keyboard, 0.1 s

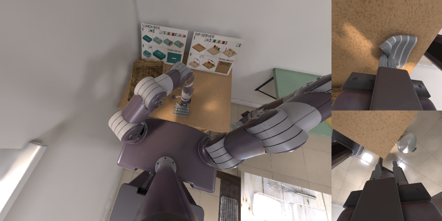R 502 730 194, 1 100 1, 86 -1 51, 34. L 141 856 375, -2 100 -8, -20 -8 -98, 5. Base. Camera 1693, 0 93 36, 100 0 0

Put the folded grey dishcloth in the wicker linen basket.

L> a1 r11 s3 i2 x1
